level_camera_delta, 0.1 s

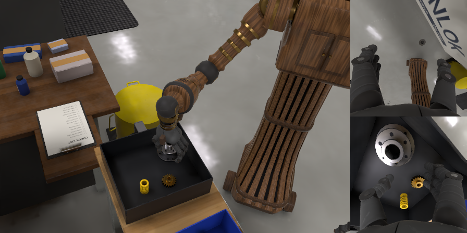R 36 1039 785, 8 100 -5, 90 -9 -43, 67, tips 0 -43 145, 23 41 146, 0 41 147, -23 41 147. L 637 988 434, 0 100 0, -94 0 35, 126, tips 0 76 145, 23 -74 147, 0 -74 147, -23 -74 147. Camera 1125, 4 73 68, 100 -5 0

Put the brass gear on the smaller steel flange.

R501508451500500503501t500500500i500500500m500500500r500500500 L499499499500500500500
